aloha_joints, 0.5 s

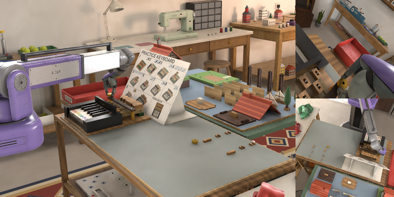R joints -32 84 236 37 -80 -84, 597 478 95, -1 -1 -100, -36 93 -1, 2, tips 13 31 122, 18 64 123, 7 32 75, -8 29 69, -17 30 59. Torso joints 687. Base. Camera -86 -1384 714, 41 86 -31, 90 -44 -4
[-0.562, 1.472, 0.236, 0.643, -1.391, -1.466, 0.02, 0.013, 0.031, 0.122, 0.018, 0.064, 0.123, 0.007, 0.032, 0.075, -0.008, 0.029, 0.069, -0.017, 0.030, 0.059, 0.687, 0.000, 0.000, 0.000]

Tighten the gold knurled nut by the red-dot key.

[-0.663, 1.459, 0.144, 0.175, -0.844, -0.293, 0.00, 0.019, 0.052, 0.112, 0.019, 0.043, 0.117, 0.007, 0.032, 0.071, -0.008, 0.029, 0.065, -0.016, 0.031, 0.057, 0.687, 0.000, 0.000, 0.000]
